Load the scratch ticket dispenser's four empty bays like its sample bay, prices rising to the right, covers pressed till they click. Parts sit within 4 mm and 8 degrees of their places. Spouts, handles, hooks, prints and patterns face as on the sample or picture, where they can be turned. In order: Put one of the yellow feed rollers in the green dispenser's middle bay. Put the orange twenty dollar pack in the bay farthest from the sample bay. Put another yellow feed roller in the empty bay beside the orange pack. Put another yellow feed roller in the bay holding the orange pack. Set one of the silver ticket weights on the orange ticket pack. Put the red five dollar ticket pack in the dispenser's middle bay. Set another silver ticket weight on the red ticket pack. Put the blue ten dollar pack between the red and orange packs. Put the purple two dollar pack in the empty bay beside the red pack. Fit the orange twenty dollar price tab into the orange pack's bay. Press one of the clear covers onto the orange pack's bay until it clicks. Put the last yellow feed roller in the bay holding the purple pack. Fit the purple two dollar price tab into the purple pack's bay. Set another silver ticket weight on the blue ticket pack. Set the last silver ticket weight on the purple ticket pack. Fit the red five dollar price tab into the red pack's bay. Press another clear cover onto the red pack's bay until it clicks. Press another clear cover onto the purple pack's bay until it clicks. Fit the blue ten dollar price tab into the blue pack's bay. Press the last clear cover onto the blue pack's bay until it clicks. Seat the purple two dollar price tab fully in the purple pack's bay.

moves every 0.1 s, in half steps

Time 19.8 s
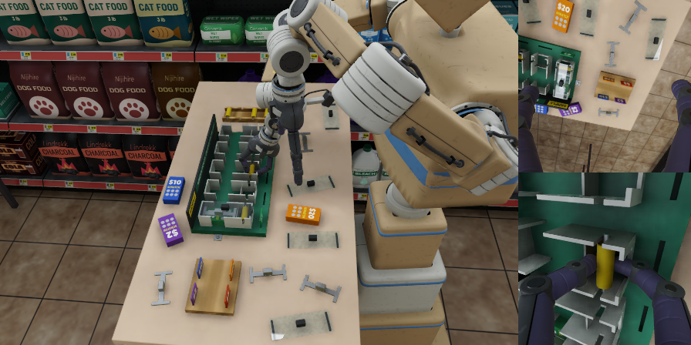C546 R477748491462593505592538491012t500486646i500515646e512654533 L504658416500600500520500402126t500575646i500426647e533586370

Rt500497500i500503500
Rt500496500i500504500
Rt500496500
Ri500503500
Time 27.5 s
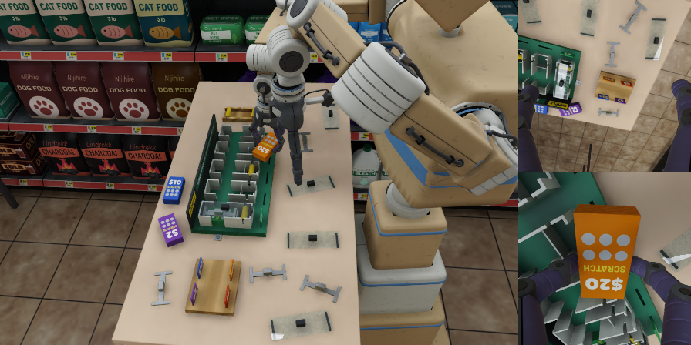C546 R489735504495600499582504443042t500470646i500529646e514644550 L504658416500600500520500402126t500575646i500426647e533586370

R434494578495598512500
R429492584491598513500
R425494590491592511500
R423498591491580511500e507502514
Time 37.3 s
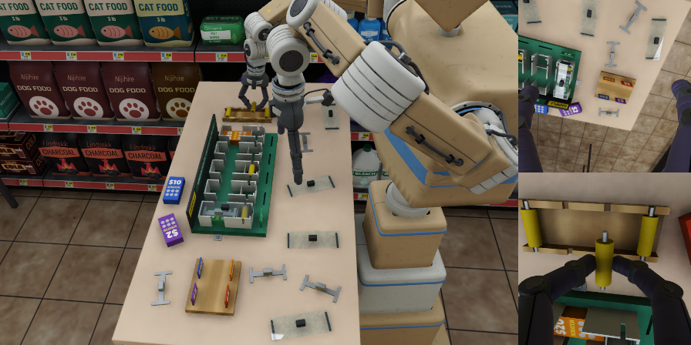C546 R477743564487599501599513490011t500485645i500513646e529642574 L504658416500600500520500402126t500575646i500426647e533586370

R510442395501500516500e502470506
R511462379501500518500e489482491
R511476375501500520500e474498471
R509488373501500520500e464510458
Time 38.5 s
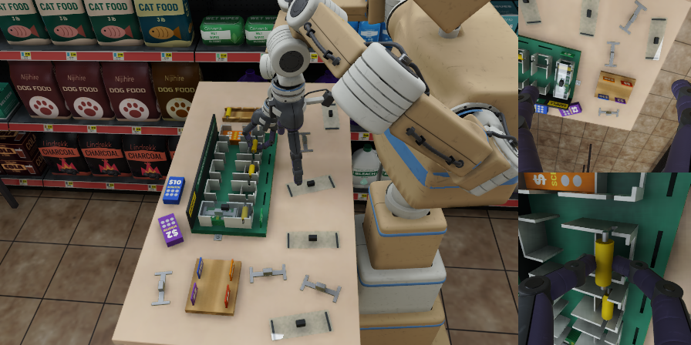C546 R480741511463593504592537491011t500485645i500513646e516645553 L504658416500600500520500402126t500575646i500426647e533586370

R502498500
hold
R502498500
R500500500502502502500
R500504500
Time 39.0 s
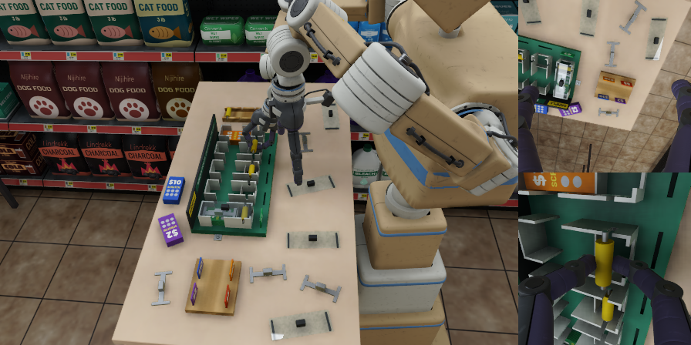C546 R480741512462593504592538491011t500485645i500513646e515646553 L504658416500600500520500402126t500575646i500426647e533586370

R502508500
R502510500
R502510500
R502508500
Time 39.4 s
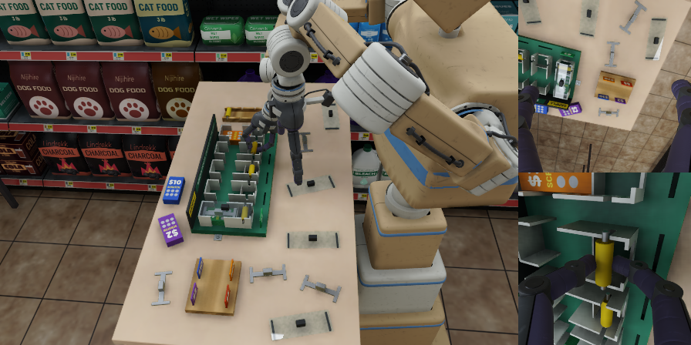C546 R479744512462592505592538491011t500485645i500513646e515647552 L504658416500600500520500402126t500575646i500426647e533586370

R504508500
R504508498
R502510498
R502510498
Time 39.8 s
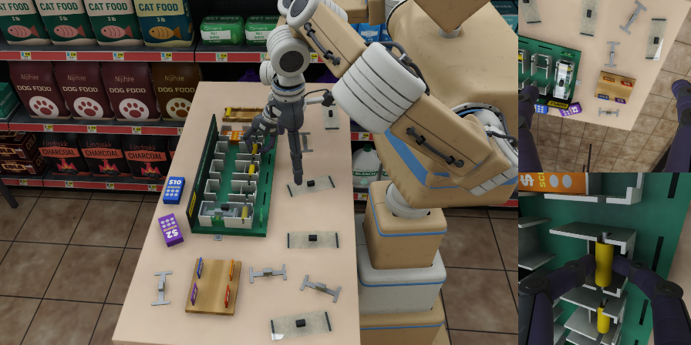C546 R479746512462592505592538491011t500485645i500513646e516649552 L504658416500600500520500402126t500575646i500426647e533586370

R502508500
R502506500
R502502498
hold
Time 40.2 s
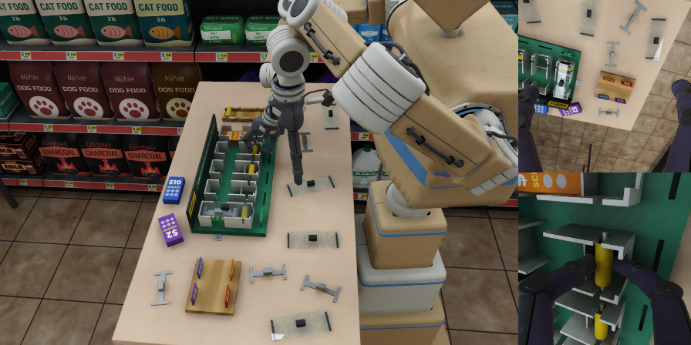C546 R479748512462592505592538491011t500485645i500513646e516650552 L504658416500600500520500402126t500575646i500426647e533586370

hold
R502498500
Rt500513495i500482492
Rt500505498i500493497
R502496500t500499500i500501500
Rt500497500i500503500
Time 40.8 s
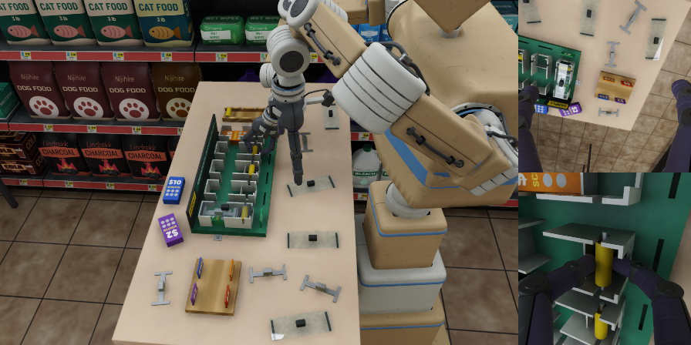C546 R479748512462592505592538491013t500484646i500514646e516650552 L504658416500600500520500402126t500575646i500426647e533586370

Rt500496500i500504500
hold
Rt500496500
hold
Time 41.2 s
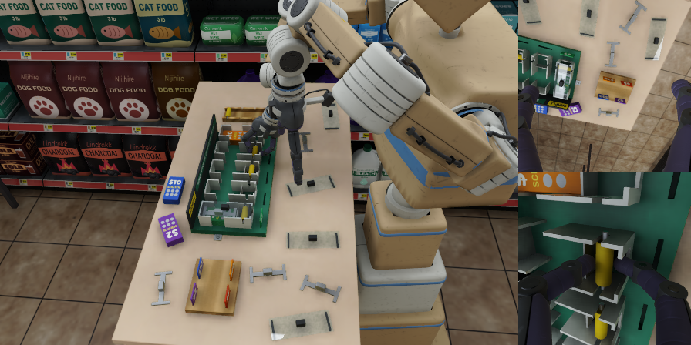C546 R480748512462592504592538491017t500483645i500517646e516650552 L504658416500600500520500402126t500575646i500426647e533586370

Rt500496501i500502500
R502490498t500496501
R502480500
R505458510t500499501i500502500
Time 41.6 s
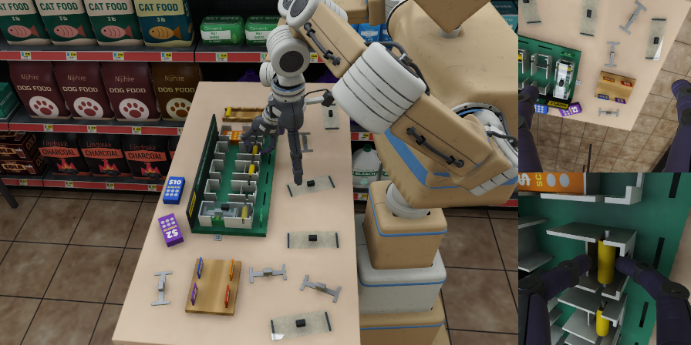C546 R479746512462592504592538491023t500479645i500518646e516649552 L504658416500600500520500402126t500575646i500426647e533586370

R507440526500500498500
R514446563500500494500
R518464601499502488500e543458582
R521484625499502482500
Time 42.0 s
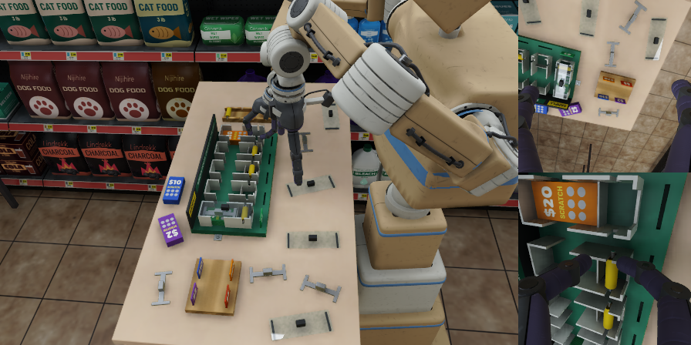C546 R481737521465593504593536491023t500479646i500519646e521641564 L504658416500600500520500402126t500575646i500426647e533586370

R521494629497502478500
R524502633497502476500
R523506629497502476500
R521514623499502478500
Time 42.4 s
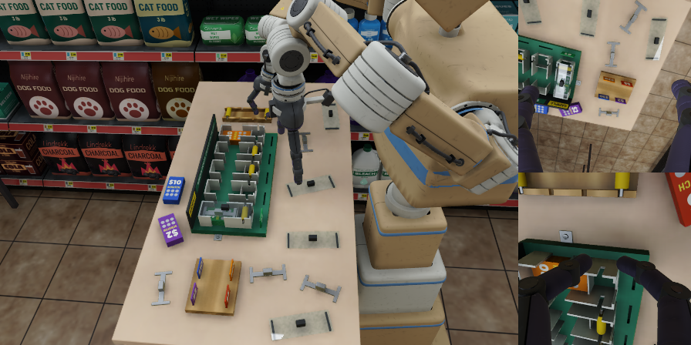C546 R486737548479598502597521489023t500480646i500520646e534638579 L504658416500600500520500402126t500575646i500426647e533586370

R521518615499500482500
R517516587499500488500
R513512559500500492500
R508504530
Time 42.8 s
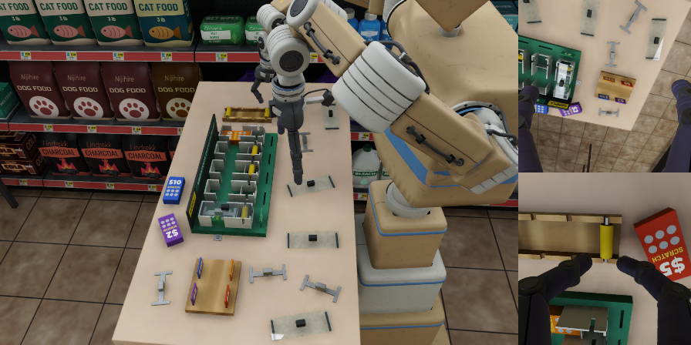C546 R490741570492600500599508488023t500480646i500520646e538640583 L504658416500600500520500402126t500575646i500426647e533586370

hold
R502496498
hold
hold
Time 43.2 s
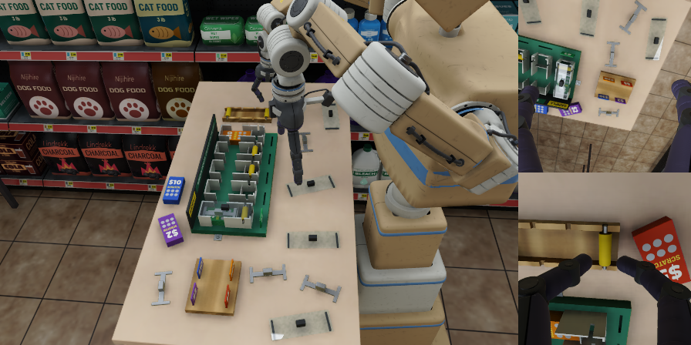C546 R490742572492600501599508488023t500480646i500520646e538640583 L504658416500600500520500402126t500575646i500426647e533586370

hold
R500516492
R495536486500498502500
R497546488502496502500
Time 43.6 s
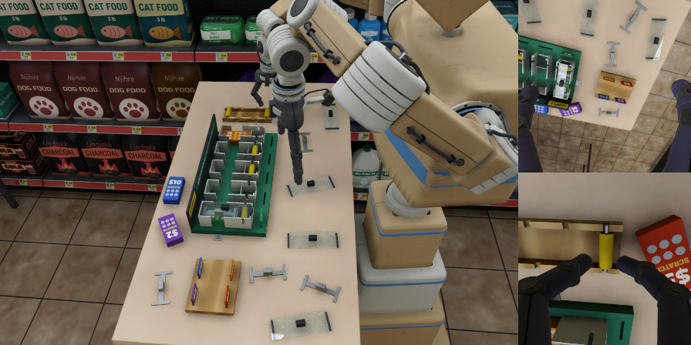C546 R489747570492600501599508489023t500480646i500520646e537642581 L504658416500600500520500402126t500575646i500426647e533586370

R500544494
R502538496
R502530498e487514485
R502516498
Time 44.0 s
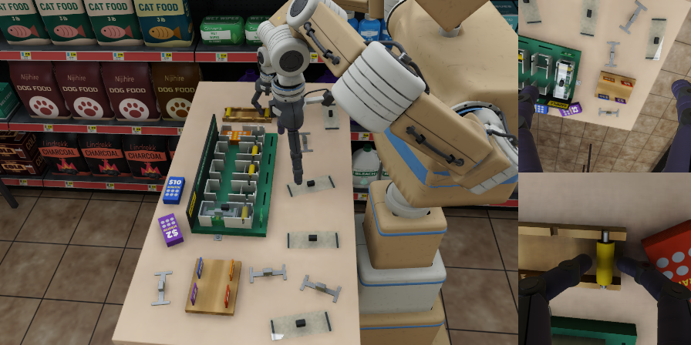C546 R489755570491600501599509490023t500480646i500520646e534647578 L504658416500600500520500402126t500575646i500426647e533586370

hold
hold
hold
Rt500505500i500496501
hold
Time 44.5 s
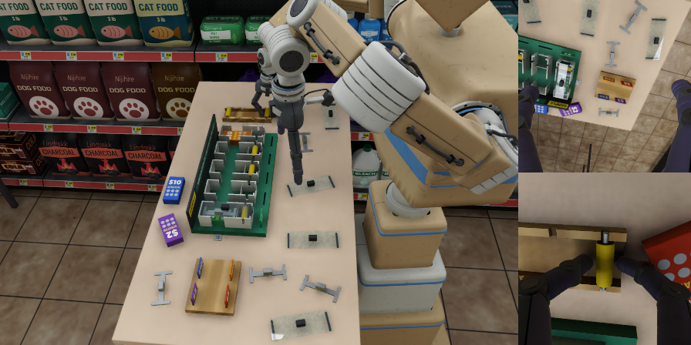C546 R489755570491600501599509490020t500482646i500518647e534647578 L504658416500600500520500402126t500575646i500426647e533586370

Rt500505500
Rt500505500i500494500
Rt500503500i500494500
Rt500501499i500497499
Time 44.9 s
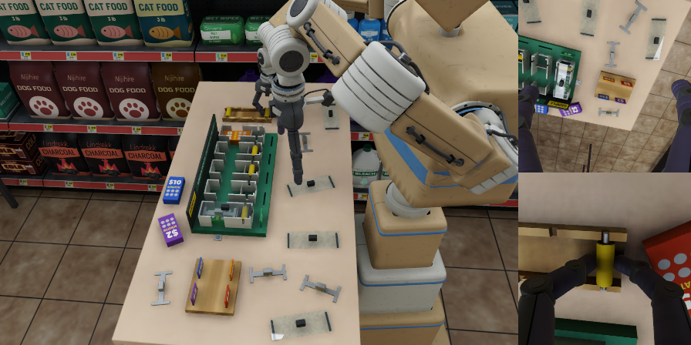C546 R489755570491600501599509490014t500485647i500515648e534647578 L504658416500600500520500402126t500575646i500426647e533586370

Rt500507497i500489495
Rt500513494i500481491
Rt500517492i500476488
hold
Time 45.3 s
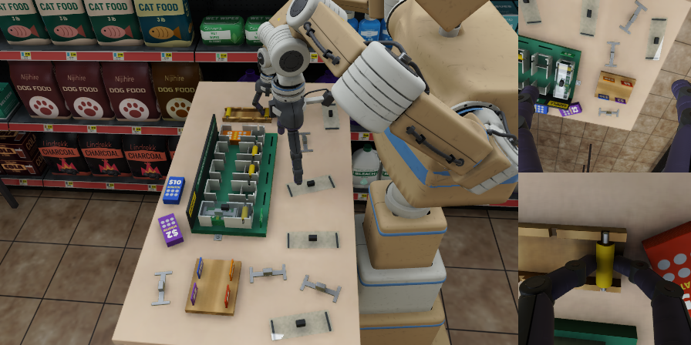C546 R489755570491600501599509490011t500486645i500514646e534647578 L504658416500600500520500402126t500575646i500426647e533586370

R502484498t500516493
R502460496
R499436478500500504500
R493418444501500514500
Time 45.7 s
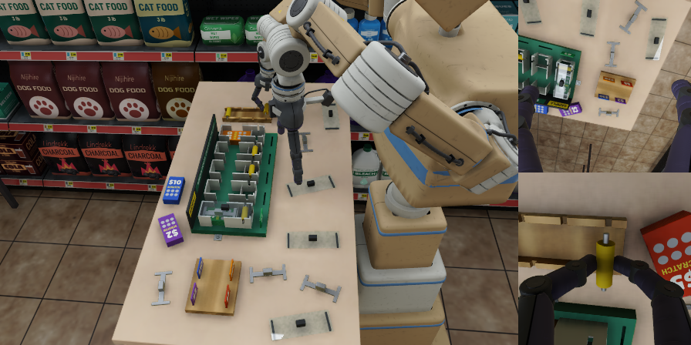C546 R488747567489599502599511490011t500486645i500514646e535643580 L504658416500600500520500402126t500575646i500426647e533586370

R489422408501498524500
R486440389502498530500
R483464379502500530500
R481484375502500528500e447506453
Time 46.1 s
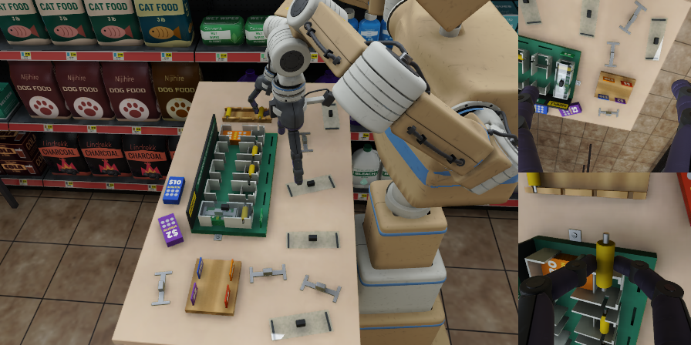C546 R484736544469595503594531491011t500486645i500514646e535639580 L504658416500600500520500402126t500575646i500426647e533586370

R484506397501498520500e447518447
R490522436e462520458
R498526472500500502500e479518475
R503512490e491512486
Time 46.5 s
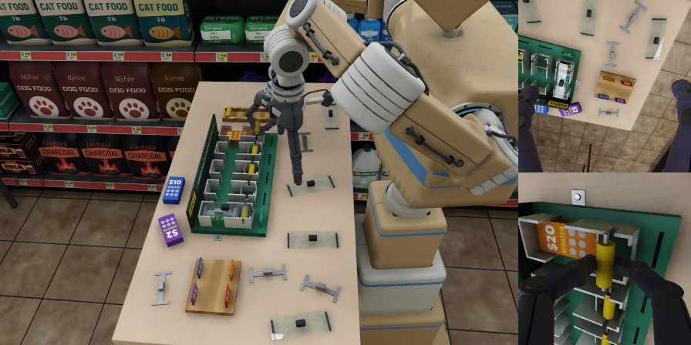C546 R482740533463593503592537491011t500486645i500514646e527643572 L504658416500600500520500402126t500575646i500426647e533586370

hold
hold
hold
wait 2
R500496500
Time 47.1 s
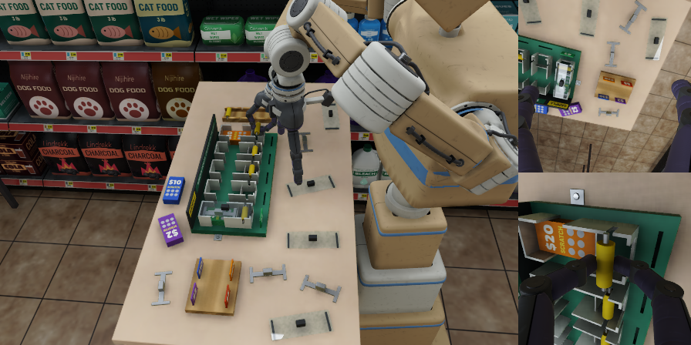C546 R482741533463593503592537491011t500486645i500514646e527643571 L504658416500600500520500402126t500575646i500426647e533586370

hold
hold
hold
R502498498
R502502498502502500500
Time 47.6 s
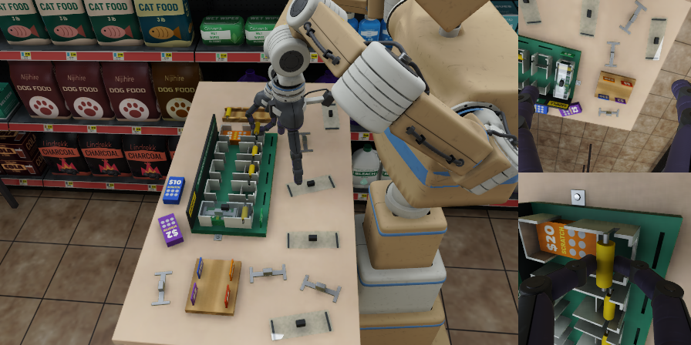C546 R481741533463593503592537491011t500486645i500514646e527643572 L504658416500600500520500402126t500575646i500426647e533586370

R502504498
R502506498
R504508498
R504510500
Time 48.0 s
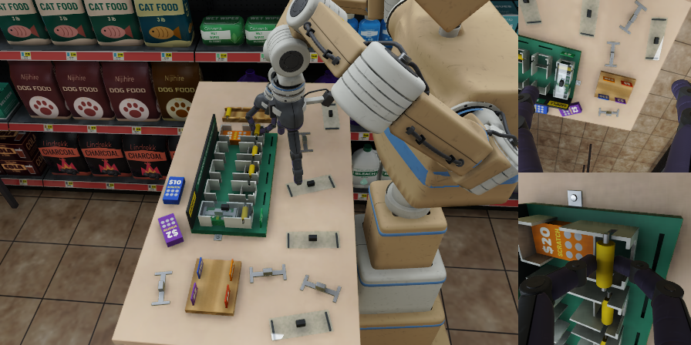C546 R481743533463593504592537491011t500486645i500514646e526644571 L504658416500600500520500402126t500575646i500426647e533586370

R502508500
R502508498
R502508496
R502508498
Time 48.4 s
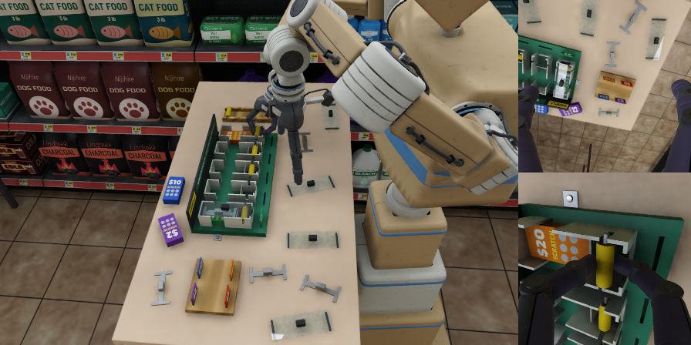C546 R481745533463593504592537491011t500486645i500514646e526646570 L504658416500600500520500402126t500575646i500426647e533586370

R502508498
R502508498
R502508498
R504506498
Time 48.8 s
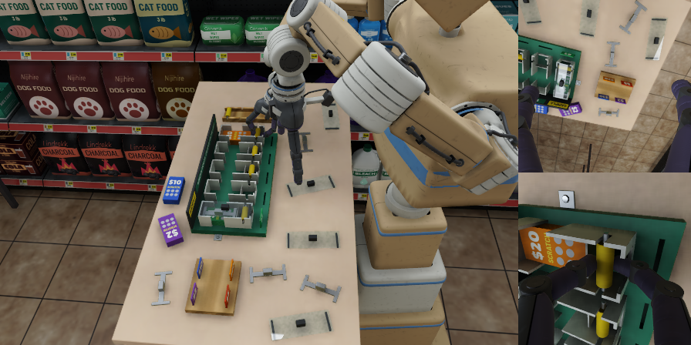C546 R481748533463593504592537491011t500486645i500514646e526647570 L504658416500600500520500402126t500575646i500426647e533586370

R504504498
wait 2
Rt500512495i500482492
R502496498t500504499i500494498
Rt500499500i500501500
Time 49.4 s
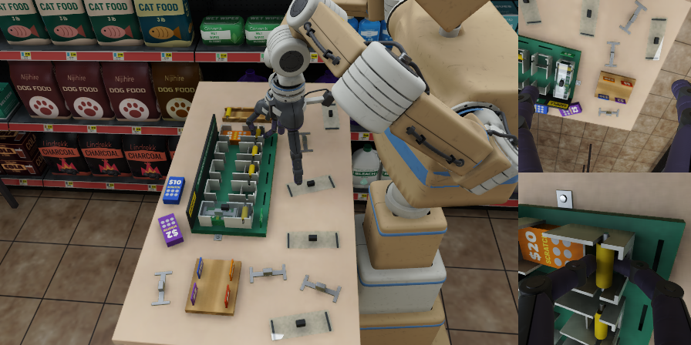C546 R481748533463593504592537491012t500486646i500514646e526648570 L504658416500600500520500402126t500575646i500426647e533586370

Rt500497500i500503500
Rt500495500i500504500
Rt500496500
Ri500504500
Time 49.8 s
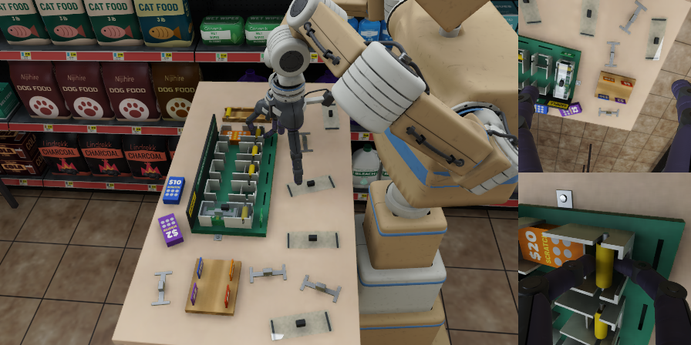C546 R482748533463593504592537491016t500483645i500516646e526648570 L504658416500600500520500402126t500575646i500426647e533586370

Rt500496500
Ri500504501
Rt500495501i500504501
R500496500i500505501
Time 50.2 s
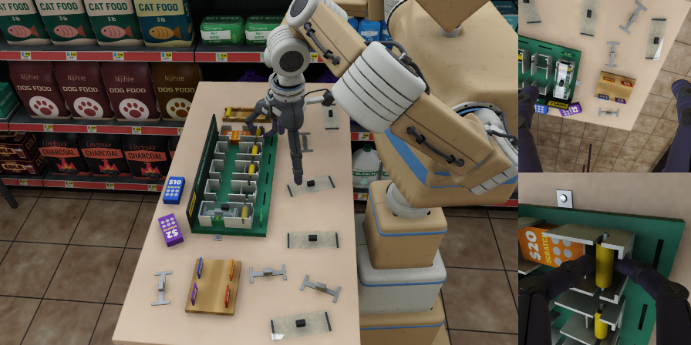C546 R481748533463593504592537491018t500483644i500517646e526648570 L504658416500600500520500402126t500575646i500426647e533586370

R502488500
R502478500t500495502i500505501
R506458498t500498501i500502501
R518442497t500501500i500499500
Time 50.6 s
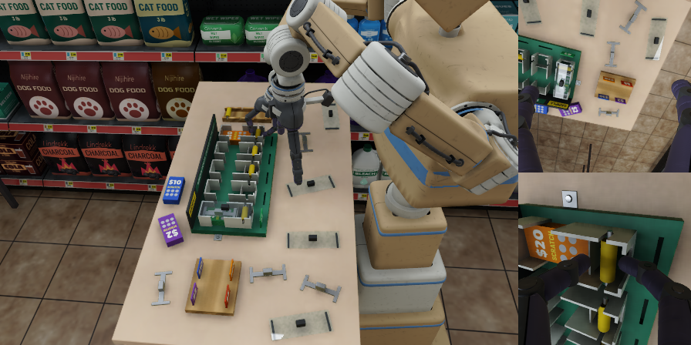C546 R482744533463593504592537491027t500478646i500522647e526646571 L504658416500600500520500402126t500575646i500426647e533586370

R554446499505498490500
R590466499513494477500e488470495
R608490500518492467500e475482475
R612508502520490461500e468492458
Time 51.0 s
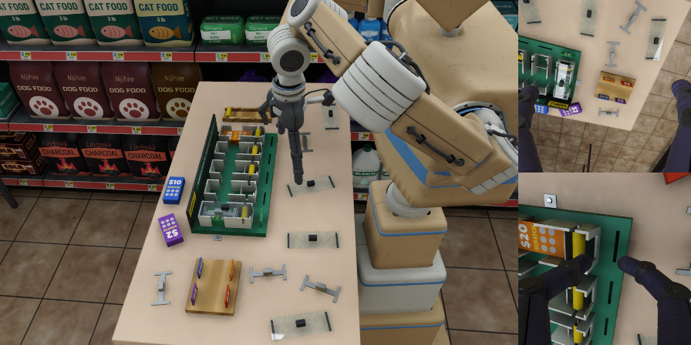C546 R494737533471596508596529495024t500479646i500520647e525640570 L504658416500600500520500402126t500575646i500426647e533586370

R610520502520490461500e468506458
R598522502518492467500
R578518502513496475500
R554512501507498484500
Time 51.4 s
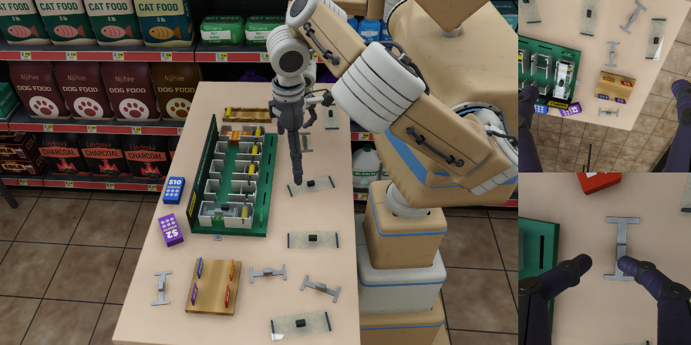C546 R517741534496598520600504504024t500480646i500520647e520642563 L504658416500600500520500402126t500575646i500426647e533586370

R530506500
hold
hold
hold
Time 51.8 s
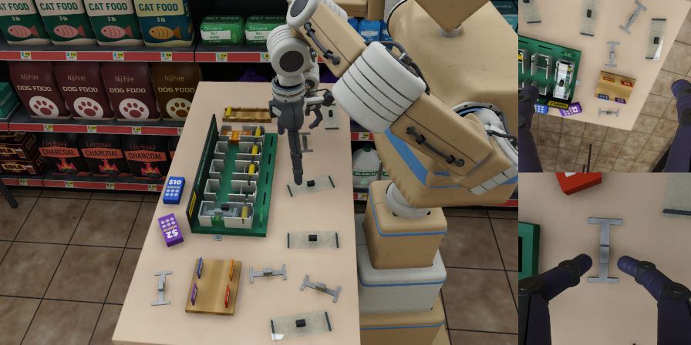C546 R521742534499598521600500504024t500480646i500520647e520644562 L504658416500600500520500402126t500575646i500426647e533586370

R502516494
R502538492
R502548492
R502546496
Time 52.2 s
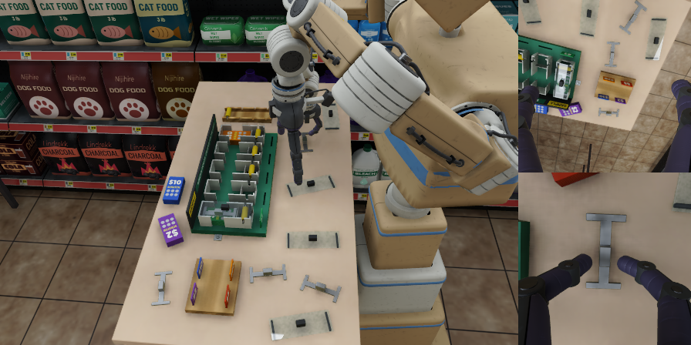C546 R520750533499598521600500504024t500480646i500520647e520648560 L504658416500600500520500402126t500575646i500426647e533586370

R502540498
R504532498
R504516498
hold
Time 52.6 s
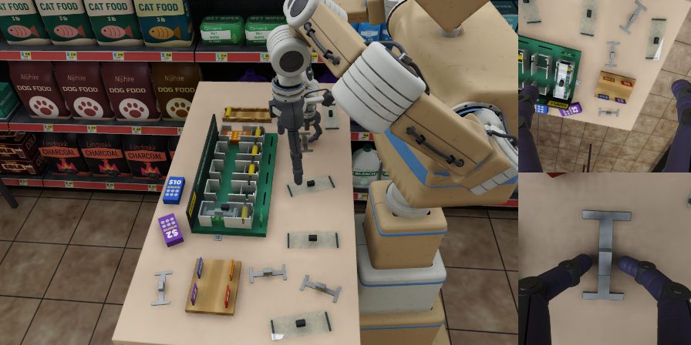C546 R521756533499598521600500504024t500480646i500520647e520653559 L504658416500600500520500402126t500575646i500426647e533586370

hold
R502496500
Rt500505500i500495500
hold
Ri500495500
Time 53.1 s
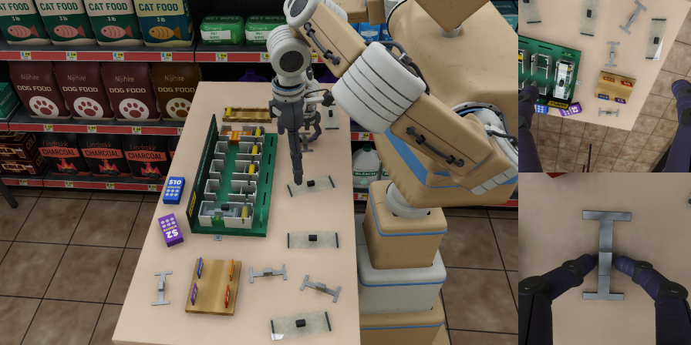C546 R521756533499598521600500504016t500484646i500517647e520653559 L504658416500600500520500402126t500575646i500426647e533586370

Rt500505500i500495500
Ri500495500
Rt500504500i500495500
Rt500501499i500498499
Rt500508496i500487494
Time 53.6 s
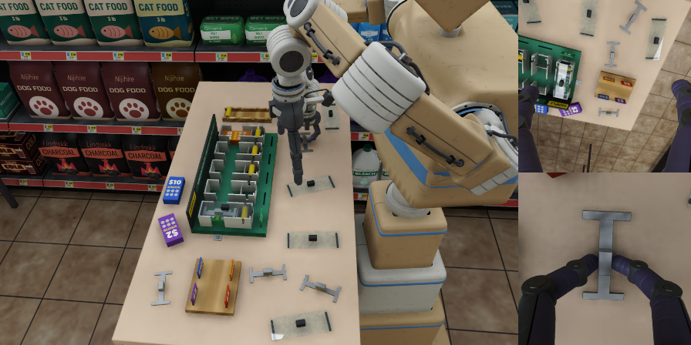C546 R521756533499598521600500504010t500487646i500514647e520653559 L504658416500600500520500402126t500575646i500426647e533586370

Rt500516492i500476487
Rt500521489i500470483
R502494498t500520490
R502474498
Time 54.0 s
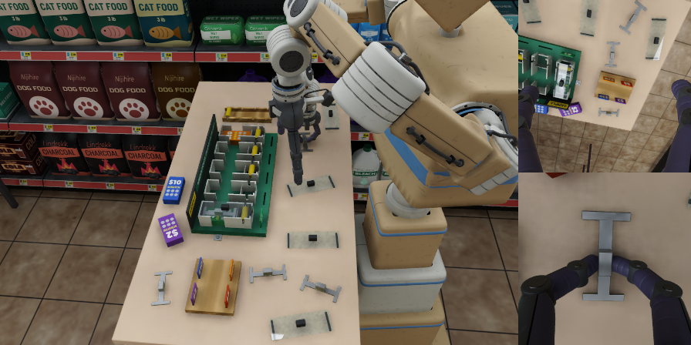C546 R521756533499598521600500504007t500488645i500512646e520653559 L504658416500600500520500402126t500575646i500426647e533586370

R496450498500496500500
R470428500498476498500
R438418502496452498500
R410426503494428498500e503428518
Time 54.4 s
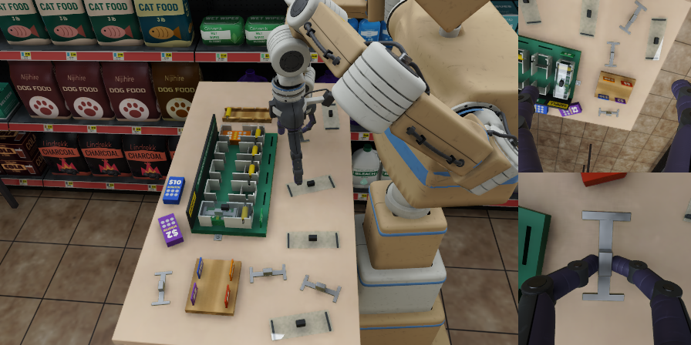C546 R514744533497598519598500520007t500488645i500512646e520644563 L504658416500600500520500402126t500575646i500426647e533586370

R400446502494414498500e505444514 Le500502504
R396462502496408500500
R396472502498406502500
R394482504500406504500
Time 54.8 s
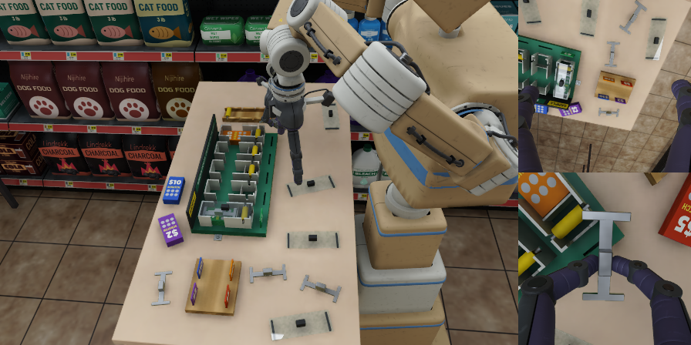C546 R493735534488599510568500574007t500488645i500512646e521635565 L504658416500600500520500402126t500575646i500426647e533586370

R388488502502406506500
R386494502504418508500
R392500502505432510500
R424514500502460508500
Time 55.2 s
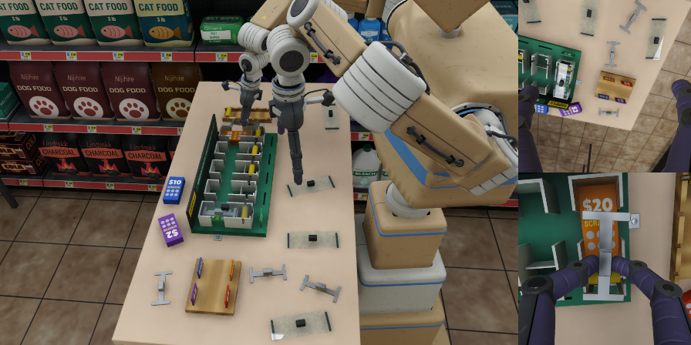C546 R472735535482598504521500598007t500488645i500512646e518634560 L504658416500600500520500402126t500575646i500426647e533586370

R460522498
R486518499
hold
hold
